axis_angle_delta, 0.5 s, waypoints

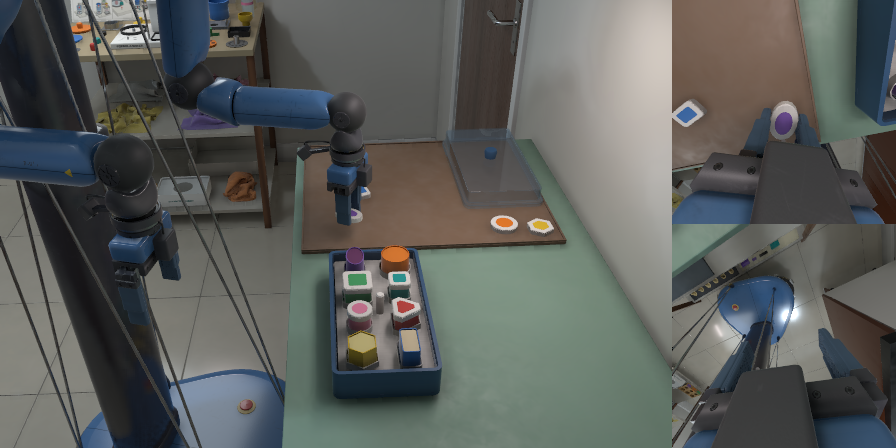R 150 -221 166, 0 0 -100, 0 -100 0, 94. L 352 203 64, 0 0 -100, -20 -98 0, 37. Base. Camera 607 -883 793, -21 80 -56, 97 23 -3

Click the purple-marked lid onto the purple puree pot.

left position: 2.6 -8.5 2.8; rotation: 0.00 0.00 -1.00 33.9; gripper: 2.6
base: 0.0 0.0 0.0
